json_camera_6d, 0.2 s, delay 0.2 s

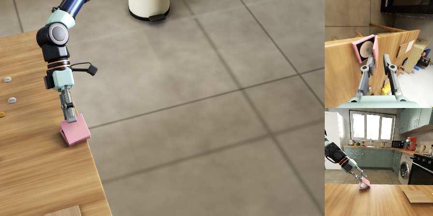R -260 27 1524, 21 98 2, 36 -6 -93, 22. Base. Camera 1938, -1 -69 -72
{"arm": {"position": [-0.260, 0.027, 1.524], "rotation": [0.909, -0.202, 0.364, 0.360, -0.057, -0.931], "gripper": 0.022}, "base": [0.000, 0.000, 0.000]}

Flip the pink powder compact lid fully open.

{"arm": {"position": [-0.262, 0.030, 1.534], "rotation": [0.907, -0.213, 0.362, 0.345, -0.115, -0.932], "gripper": 0.007}, "base": [0.000, 0.000, 0.000]}
